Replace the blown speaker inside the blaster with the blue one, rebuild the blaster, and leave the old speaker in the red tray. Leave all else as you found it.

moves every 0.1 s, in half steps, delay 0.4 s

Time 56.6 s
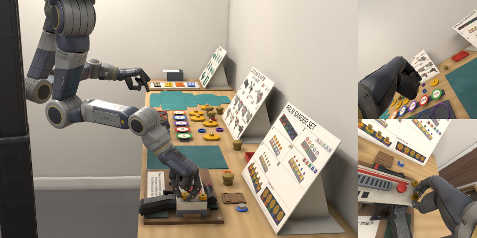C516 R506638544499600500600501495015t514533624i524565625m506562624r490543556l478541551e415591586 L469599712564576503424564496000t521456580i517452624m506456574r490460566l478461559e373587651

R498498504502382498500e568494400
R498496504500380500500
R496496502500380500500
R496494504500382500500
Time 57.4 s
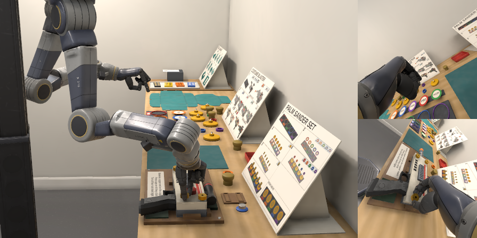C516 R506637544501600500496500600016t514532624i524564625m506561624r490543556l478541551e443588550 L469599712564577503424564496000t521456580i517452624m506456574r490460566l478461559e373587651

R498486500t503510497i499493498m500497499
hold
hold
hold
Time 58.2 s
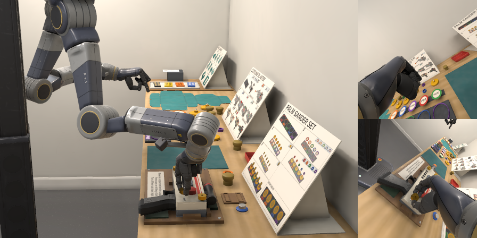C516 R506634544500600500475500597016t516532624i524565625m506562624r490543556l478541551e447586546 L469599712564577503424564496000t521456580i517452624m506456574r490460566l478461559e373587651

hold
R498498500t501510497
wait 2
R498504500
R498508500
R498510502
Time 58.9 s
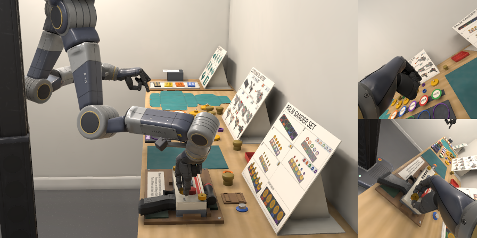C516 R506634544500600501475500597016t515532624i524565625m506562624r490543556l478541551e447586546 L469599712564577503424564496000t521456580i517452624m506456574r490460566l478461559e373587651

R498510502
R498510502
R498508500t500508498i499494499m500498499
R496504500t500503500i500498500m500499500
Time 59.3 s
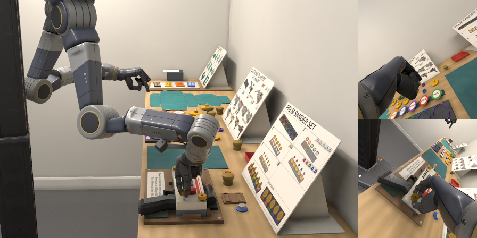C516 R506636544500600501475500597016t515532624i524565625m506562624r490543556l478541551e447586546 L469599712564577503424564496000t521456580i517452624m506456574r490460566l478461559e373587651

Rt500499500i500501500m500501500
R498504500t500498500i500502500m500502500
Rt501497500i500503500m500504500
Rt500496500i500504500m500505500
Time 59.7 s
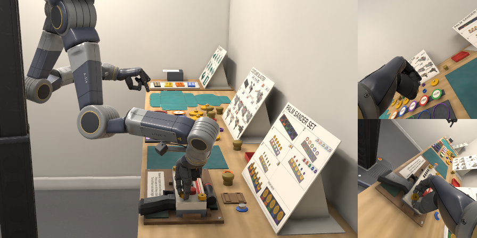C516 R506637544500600500475500597016t515532624i524565626m506562624r490543556l478541551e447586546 L469599712564576503424564496000t521456580i517452624m506456574r490460566l478461559e373586651

hold
Rt500496500i500501500r500499502l500499501
Rm500502501r500497503l500499503
Rr500498506
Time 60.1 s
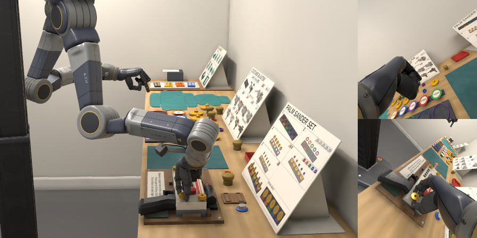C516 R506638544500600501475500597023t515529624i524568626m506565624r490543556l478541551e447586547 L469600712564577503424564496000t521456580i517452624m506456574r490460566l478461559e373587651

R498498500500508500500t500498500m500502501r500499504l501499505
R498498500500550500500r500500503
R498500502500594500500r500500502l500500503
R496500502500614500500r500500502l500500502
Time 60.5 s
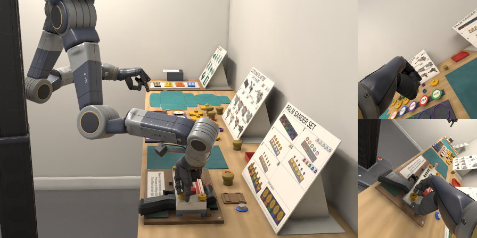C516 R506638544500600500476500597029t515525624i524569626m506569625r490540560l478540554e447586547 L469599712564576503424564496000t521456580i517452624m506456574r490460566l478461559e373587651

R496498502500618500500r500500502l500500502
R496498500500618500500r500500502l501499502
R498500500500618500500r500500502
R498500500498618500500r500500502
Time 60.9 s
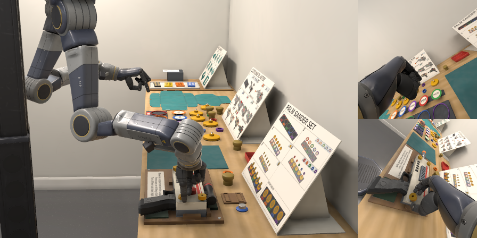C516 R506638544500600501534500594031t515524624i524569626m506570625r490541563l478540557e437591557 L469599712564577503424564496000t521456580i517452624m506456574r490460566l478461559e372587650

R498498500498616500500e438486590
R498498502498604500500e458482584
R500498502498594500500
R502500502498588500500t500504500i500494500m500495500e488484556
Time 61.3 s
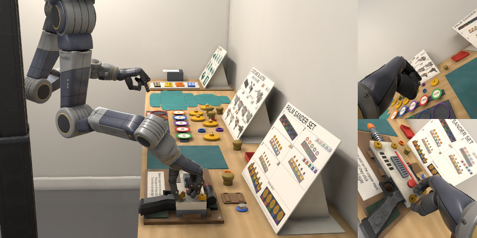C516 R506638544499600501595500532031t515524624i524569626m506570625r490540565l479539559e422593578 L469600712564577503424564496000t521456580i517452624m506456574r490460566l478461559e373587651

R502500502498584500500
R502500502500584500500i499494500m500495500e514490538
R502500502498566498500t500504500m500496500
R500498500498536498500e506502502
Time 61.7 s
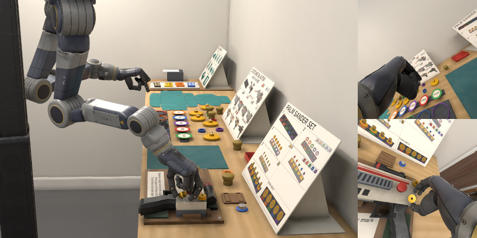C516 R506638544499600501588501452027t515525624i524567626m506567625r490540566l479539559e415589593 L469599712564576503424564496000t521456580i517452624m506456574r490460566l478461559e373587651

R498500500500530500500t500503500
R498500500500550502500t500503499i500496499m500498499
R500500500500568502500t501508498i500493498m500496498r500500497l500501498e524520440
R502498498500564500500t502514496i499491497m500493497l500500497e522528384
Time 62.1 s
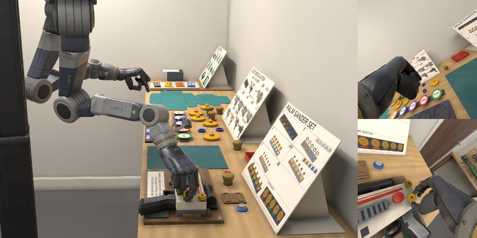C516 R506638544501600501563500422019t515529624i523563626m506563625r490540566l479539559e418588597 L469600713564577503424564496000t521456580i517452624m506456574r490460566l478461559e373587651

R496502496500548500500t502516495i499491497m500493497r500500497l501500497e516522350
R492504496502536500500t502515495i498490497r500500497l501500497e524508342
R496500498502530500500t503512496i498489496m500497499r500500497e538496372
R498498500502530502500t503509498i498490497m500499501l500500498
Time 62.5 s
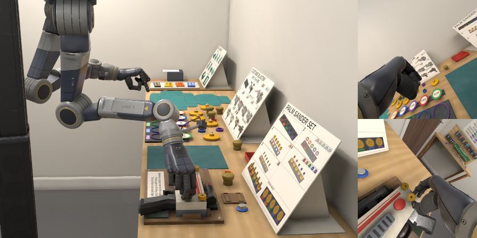C516 R507637544501600500520500402011t514533623i524561625m506557623r490540563l479539557e422592584 L469600713564577503424564496000t521456580i517452624m506456574r490460566l478461559e373587651

R500498502502530502500t503505499i498491497m500501501r500500497l500500498
R500498502502530500500t503502500i499493498m500503502l500500498
R498498502502526500500t503500500m500504501r500501497l500501498
R498500502502490500500t503500501i499495499m500504502e486506526
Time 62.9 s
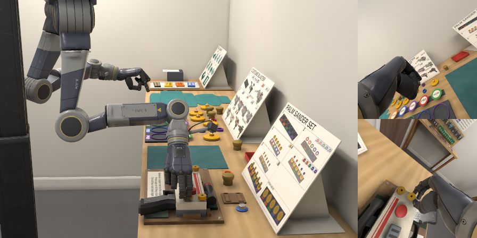C516 R506638544500600500496500400007t514535623i524561625m506554622r490540560l479539555e428592558 L469599712564576503424564496000t521456580i517452624m506456574r490460566l478461559e373587651

R498502500502448500500t502500500r499502500l500501500e436516590
R496500502500428500500t501501500i499497499m500502501r499501501l500500501
R500494502498420498500t500501500i500498500r500500503l500500502e434492670
R500494502498416498500t499499501i501504501m500503501r500499506l500499505
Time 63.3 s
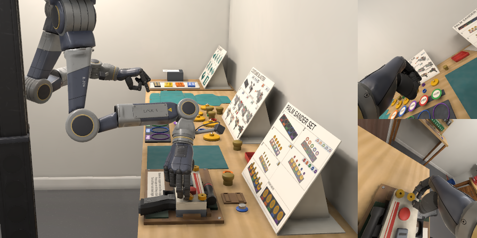C516 R506638544500600501494501400013t515531624i524560625m506558624r490541558l479540552e432592556 L469600712564577503424564496000t521456580i517452624m506456574r490460566l478461559e373587651

R496498500498412498500r500499504l500499504
R498500496498412498500i500504500
R498498494496416498500r500500502l500500502
R498498494498418498500
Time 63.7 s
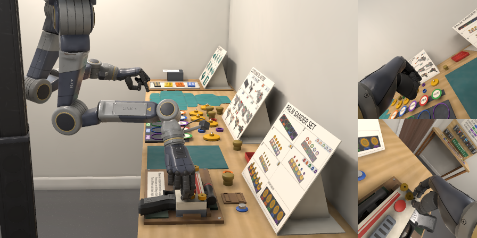C516 R506638545499600502551502414013t515532624i524560625m506560625r490541562l478540556e418591586 L469600713564576503424564496000t521456580i517452624m506456574r490460566l478461559e373587651

R498498496500418498500r500500502
R498498498500416498500r500500502l501500501
R500498502500410498500
R500498504500396498500
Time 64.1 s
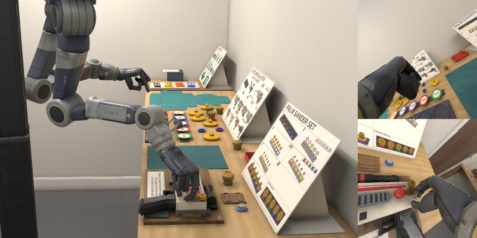C516 R506638544499600501589501455016t515531625i524562625m506561626r490541564l478539558e414590590 L469599712564576503424564496000t521456580i517452624m506456574r490460566l478461559e373587651

R500498504502384498500
R500498508502378500500i502503501
R500496508502378500500i502506502e568496396
R500498508500380500500i502508503e568486394
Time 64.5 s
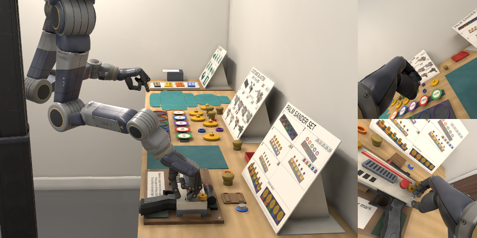C516 R506638543499600499598501522015t515531625i522559624m506561626r490541566l479539559e420592580 L469599712564576503424564496000t521456580i517452624m506456574r490460566l478461559e373587651

R498498504500382500500i502510503
R496498506500380502500i502509503m501504501
R496494504500398502500i501508502
R496492502500446502500m501506502
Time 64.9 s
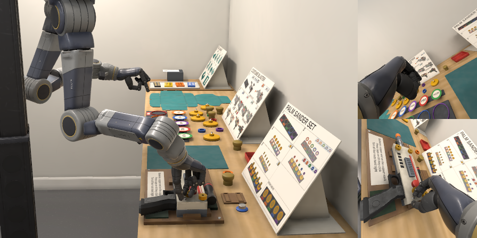C516 R506637543501600500533500594012t515531625i523558625m506558624r490541566l479539559e435592559 L469599712564576503424564496000t521456580i517452624m506456574r490460566l478461559e373587651

R496488502500484502500i499498499m501505502
R496486502i499496499
R496488500i499496499m500500499
Rm499498499
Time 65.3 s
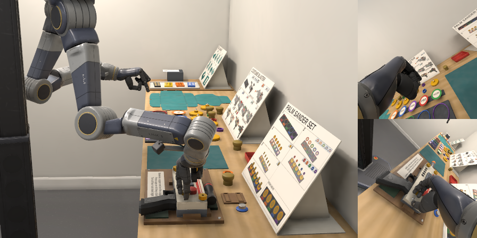C516 R506636544500600501476499597019t515531625i525567627m507562625r490541566l479539559e447587546 L469600712564577503424564496000t521456580i517452624m506456574r490460566l478461559e373587651

R498498500
hold
R498498500
hold
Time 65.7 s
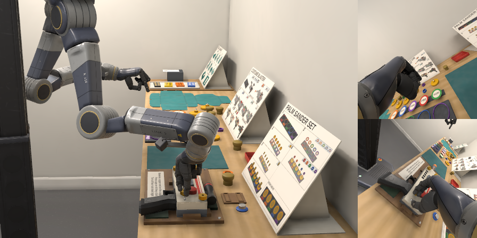C516 R506634544500600501475499597017t515531625i524563626m507563625r490541566l479539559e447586546 L469599712564576503424564496000t521456580i517452624m506456574r490460566l478461559e372587651

hold
hold
hold
hold
R498496504500538500500t500494499i500505499m500506500
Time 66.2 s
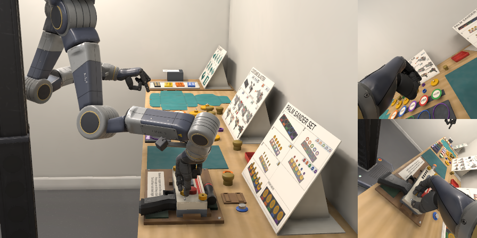C516 R506634544500600501475499597016t515531625i524563626m506562625r490541566l479539559e447586546 L469599712564576503424564496000t521456580i517452624m506456574r490460566l478461559e373587651

R498492508500576500500t500493499i500507499m500507500
R496492510500590500500t500494500i500506500
R496494510500590500500t500497500
R496496510500590500500
R498498508498590500500
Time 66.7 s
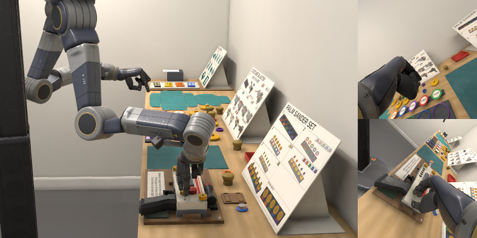C516 R506633545500600501512499599027t515526624i524567625m506568625r490541566l479539559e442589550 L469599712564577503424564496000t521456580i517452624m506456574r490460566l478461559e373587651

R498500508498590500500
R498498508500588500500
R498498508500588498500
R498500508500590498500
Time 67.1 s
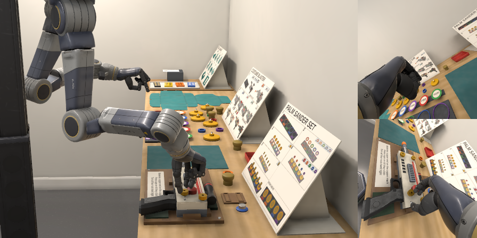C516 R506633547500600500572500569030t515524624i524569626m506569625r490541566l479539559e430593566 L469599712564577503424564496000t521456580i517452624m506456574r490460566l478461559e373587651

R496500510500590500500e452482568
R498500510500588502500e462480560
R500500510498588500500e476482550
R500500512498586500500e488486544
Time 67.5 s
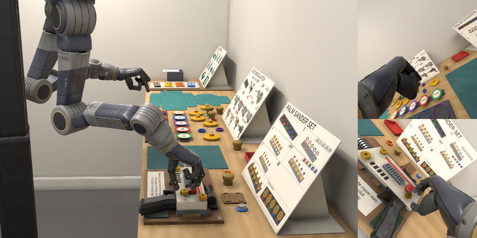C516 R506633548500600501599500517030t515524624i524569626m506569625r490541566l479539559e417592582 L469599712564577503424564496000t521456580i517452624m506456574r490460566l478461559e373587651

R500500512500582500500e502490534
R500500512500576500500
R500498506498548500500
R498500500498518500500
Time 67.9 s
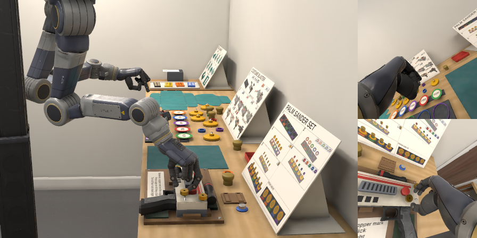C516 R506633551500600501588501452030t515524624i524569626m506569625r490541566l479539559e412588594 L469600712564576503424564496000t521456580i517452624m506456574r490460566l478461559e373587651

R498500498
hold
hold
hold
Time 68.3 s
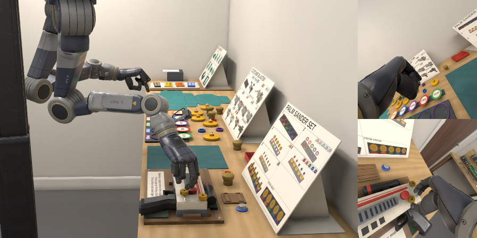C516 R506633552500600500564500423030t515524624i524569626m506569625r490541566l479539559e414588596 L469600712564577503424564496000t521456580i517452624m506456574r490460566l478461559e373587651

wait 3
R498516500
R500530502
R500530502
R498520500
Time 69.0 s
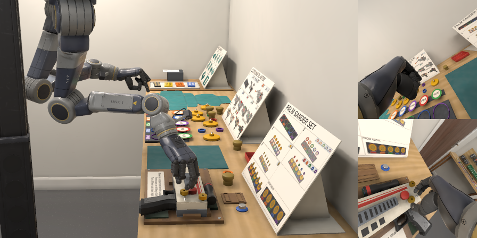C516 R506633552500600500565500424030t515524624i524569626m506569625r490541566l479539559e414588596 L469600712564576503424564496000t521456580i517452624m506456574r490460566l478461559e373587651

R498510500
hold
hold
Rt500504500i500495500m500496500
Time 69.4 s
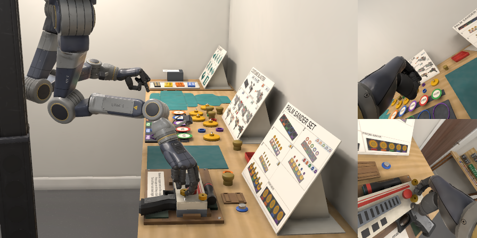C516 R506638552500600500565500424030t515524624i524569626m506569625r490541566l479539559e414588596 L469600712564576503424564496000t521456580i517452624m506456574r490460566l478461559e373587651

Rt500505500i500494500m500495500
Rt500505500i500494500m500495500
Rt500504500m500496500
Rt500503499i500497499m500499499
Rt501507498i499495498m500497498r500500498l500500498
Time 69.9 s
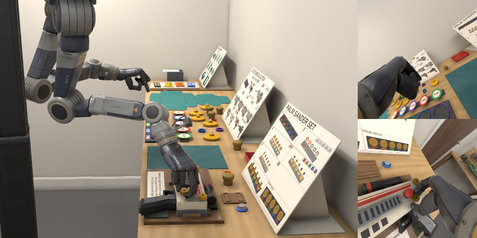C516 R506639553500600500565500424024t515527624i524566626m506566625r490541566l479539559e414588596 L469600712564576503424564496000t521456580i517452624m506456574r490460566l478461559e373587651

Rt501512497i499493498m500495498r500500497
Ri499494498l501500497
R498498500i499494498r500500497
R498494500t501512497i499492498m500495498r500500497l501501498
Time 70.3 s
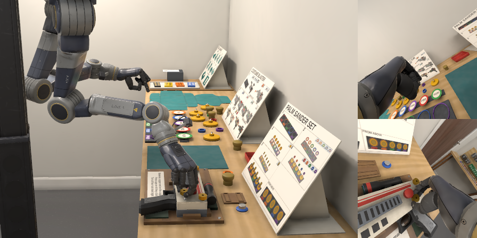C516 R506639553500600500565500424019t515529624i524563625m506564625r490541566l479539559e414588596 L469600712564576503424564496000t521456580i517452624m506456574r490460566l478461559e373587651

R498488500m500494498l500500498
R498478500r500500497l500500498
R498472500l500500498
R498478498t501513496r500501497l500501498
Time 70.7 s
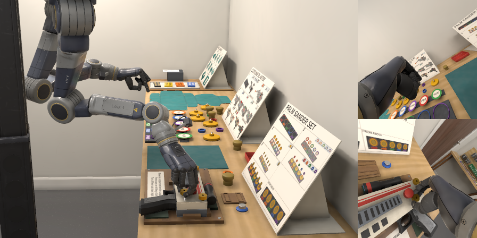C516 R506638553500600500565500424017t515531624i524563625m506563625r490541562l479540556e413588596 L469600712564576503424564496000t521456580i517452624m506456574r490460566l478461559e373587651

Rr500501497l500501498
hold
hold
Rr499501499l500501499
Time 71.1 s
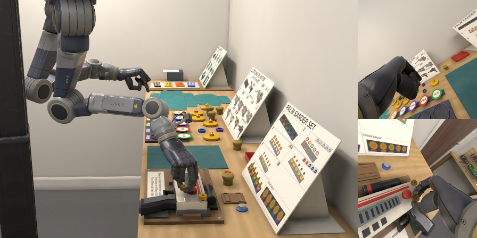C516 R506634553500600500565500424017t515531624i524562625m506562625r490541559l479540553e413588596 L469600712564576503424564496000t521456580i517452624m506456574r490460566l478461559e373587651

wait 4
R502486518500494500500
R506476540500484500500e492496508
R510482572500468500500e484494510
R516492600500454500500e478496500
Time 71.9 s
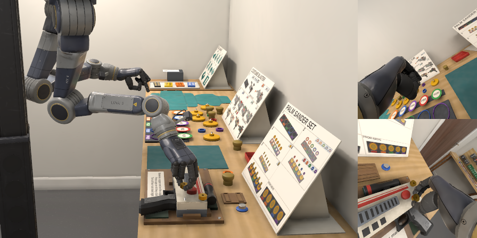C516 R506634553500600500565500424017t515531624i524562625m506563625r490542557l478542551e413588596 L469600712564576503424564496000t521456580i517452624m506456574r490460566l478461559e373587651

R518498616500442500500e480500486
R520500618502434500500e486504474
R520500616502428500500
R520498616502424500500
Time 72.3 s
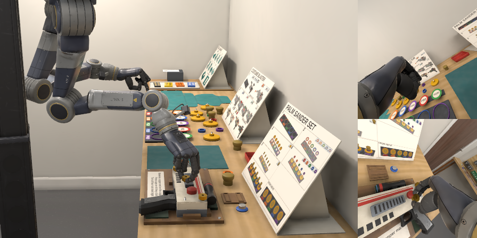C516 R508630564500600500577500436017t515531624i524562625m506563625r490542557l478542551e410587596 L469600712564577503424564496000t521456580i517452624m506456574r490460566l478461559e373587651

R522498618502422498500
R522498616502420498500
R518500612502422500500
R518500608500426500500e634500376
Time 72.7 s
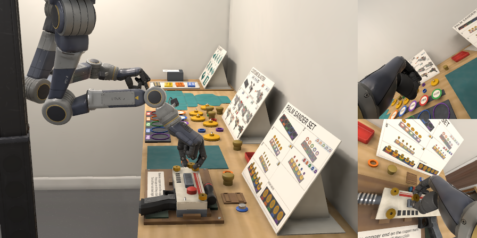C516 R513630594499600500599500490017t515531624i524562625m506563625r490542557l478542551e411589587 L469600713564576503424564496000t521456580i517452624m506456574r490460566l478461559e373586651

R518508608502430500500e650478404
R520518612504430500500
R518542600502436500500
R514564586502444500500
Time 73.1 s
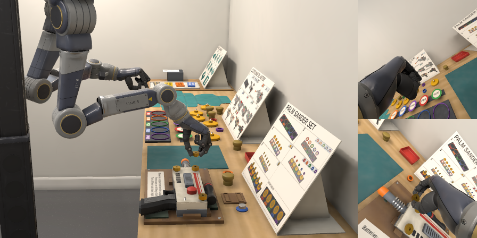C516 R517631619500600499589501546017t515531624i524562625m506563625r490542557l478542551e432593562 L469600712564576503424564496000t521456580i517452624m506456574r490460566l478461559e373587651

R510570556504458500500
R506564526504472498500
R504550506502486498500
R502532498
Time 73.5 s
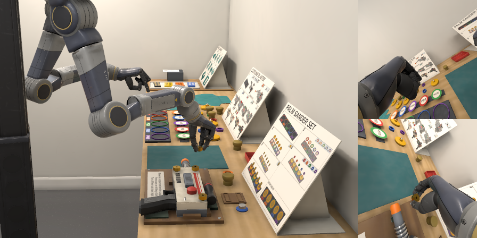C516 R521640641499600499556501583017t515531624i524562625m506563625r490542557l478542551e461584557 L469600712564577503424564496000t521456580i517452624m506456574r490460566l478461559e372587650

R500516496
R498506498502500500500t501511497i498493498m500495498r500501499
Rt500505499i499497499m500498499
Rt500499500i500501500m500501500r500499500
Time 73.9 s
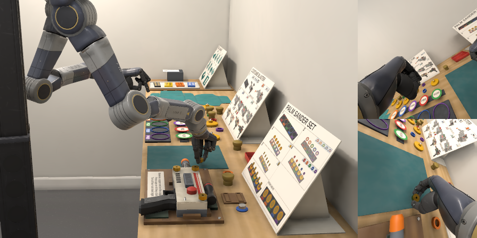C516 R522652644500600499545501589017t515531624i524562625m506563625r490542557l478542551e467582560 L469599712564576503424564496000t521456580i517452624m506456574r490460566l478461559e372586650

Rt500498500i500502500m500502500r500499500
Rt500497500i500503500m500503500
Rt500496500i500504500m500504500
Rt500494500i500507500m500506500r500499502l501498502
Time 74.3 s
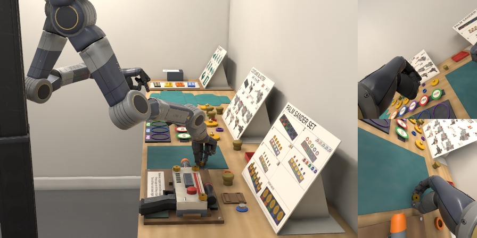C516 R522653644500600500545500590018t515530624i524563626m506563625r490543556l478542551e467582561 L469600712564577503424564496000t521456580i517452624m506456574r490460566l478461559e372586650

Rt500496500r500499506l501497503
Ri500503500l500498506
hold
Rr500500502l500500503
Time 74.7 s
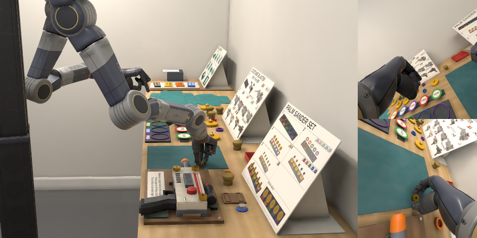C516 R522653644500600500545500589025t515526624i524566626m506567625r490542556l478542551e467582561 L469599712564576503424564496000t521456580i517452624m506456574r490460566l478461559e372586650

Rr500500502l501500502
Rr500500502l501500502
Rr500500502
Rr500500502
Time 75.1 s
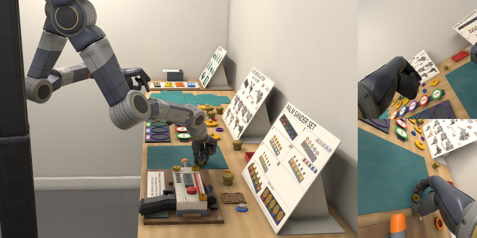C516 R522653644500600500545500589033t515523624i524571626m506571625r490541562l478539557e467582561 L469600712564576503424564496000t521456580i517452624m506456574r490460566l478461559e372587650

Rl500500501
R498490500
R498480500t500501500i500499500m500499500
R498472498500502500500
R498466496500506500500
R496448486500524500500
